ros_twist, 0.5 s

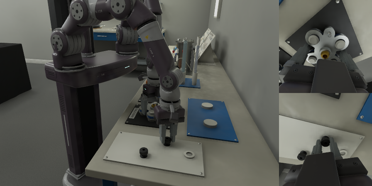R 499 -136 29, 0 0 -100, 68 73 0, 27. L 340 28 33, 0 0 -100, -39 -92 0, 94. Base. Camera 773 -695 447, -54 76 -37, 81 58 1

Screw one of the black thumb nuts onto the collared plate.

right_twist: {linear: {x: -0.003, y: 0.004, z: 0.080}, angular: {x: 0.00, y: 0.00, z: 0.03}}
right_gripper: {position: 0.015}
left_twist: {linear: {x: 0.000, y: 0.000, z: 0.083}, angular: {x: 0.00, y: 0.00, z: 0.00}}
left_gripper: {position: 0.094}
cmd_vel: {linear: {x: 0.000, y: 0.000}, angular: {z: 0.000}}
